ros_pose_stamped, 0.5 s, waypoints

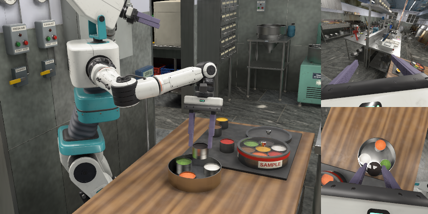R 332 -573 110, -18 -26 -95, -82 57 0, 56. L 415 231 454, 87 -34 -35, -26 -93 27, 128. Base. Camera -122 -1672 637, 26 91 -31, 96 -28 -3
right_pose: {position: {x: 0.3318, y: -0.5730, z: 0.1100}, orientation: {x: 0.459, y: -0.874, z: 0.073, w: 0.140}}
right_gripper: {position: 0.0565}
left_pose: {position: {x: 0.4149, y: 0.2312, z: 0.4535}, orientation: {x: 0.821, y: -0.036, z: 0.539, w: 0.186}}
left_gripper: {position: 0.1280}
base: {forward: 0.0000, left: 0.0000, turn_left: 0.000}

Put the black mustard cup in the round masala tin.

right_pose: {position: {x: 0.3328, y: -0.5718, z: 0.0868}, orientation: {x: 0.460, y: -0.874, z: 0.074, w: 0.140}}
right_gripper: {position: 0.0505}
